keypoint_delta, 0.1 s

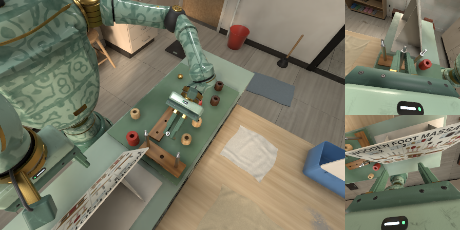R -191 361 80, 0 100 0, -58 0 -82, 80. L 12 508 265, -49 50 -71, -83 0 56, 13. Base. Camera 1552, 4 84 55, 100 -4 0

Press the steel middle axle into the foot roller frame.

R500500500501499499500499499 L499533499497443473475443488 B500500500
